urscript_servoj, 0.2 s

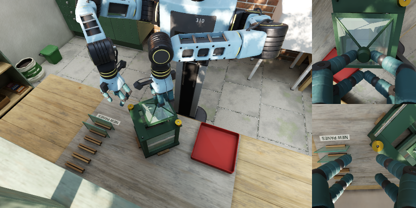R joints 120 38 -116 90 -67 85 140, 513 -190 286, 0 -1 -100, 8 100 -1, 37, tips 19 -27 131, 19 27 131, -19 27 131, -19 -27 131. L joints 110 9 -97 76 -70 92 -72, 484 -14 312, 0 0 -100, -73 -68 0, 17, tips 19 16 130, 19 -17 131, -19 -7 127, -19 6 127. Torso joints 773. Camera 846 125 810, -54 -25 -80, -35 93 -5
servoj([2.0984, 0.6595, -2.0248, 1.5631, -1.1652, 1.4765, 2.4414]) # right
rq_move(170) # right
set_thumb([0.019, -0.027, 0.131]) # right
set_index([0.019, 0.027, 0.131]) # right
set_middle([-0.019, 0.027, 0.131]) # right
set_ring([-0.019, -0.027, 0.131]) # right
servoj([1.9276, 0.1626, -1.6884, 1.3194, -1.2179, 1.6007, -1.2493]) # left
rq_move(217) # left
set_thumb([0.019, 0.016, 0.130]) # left
set_index([0.019, -0.017, 0.131]) # left
set_middle([-0.019, -0.007, 0.127]) # left
set_ring([-0.019, 0.006, 0.127]) # left
set_torso([0.773])

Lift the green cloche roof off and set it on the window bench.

servoj([2.0516, 0.5872, -2.0395, 1.5630, -1.1733, 1.4007, 2.5178]) # right
rq_move(169) # right
set_index([0.019, 0.027, 0.132]) # right
set_middle([-0.019, 0.027, 0.132]) # right
set_ring([-0.019, -0.027, 0.132]) # right
servoj([1.9732, 0.3946, -1.7019, 1.5206, -1.2033, 1.6166, -1.2810]) # left
rq_move(252) # left
set_thumb([0.019, 0.001, 0.124]) # left
set_index([0.019, 0.006, 0.120]) # left
set_middle([-0.019, 0.004, 0.122]) # left
set_ring([-0.019, -0.005, 0.122]) # left
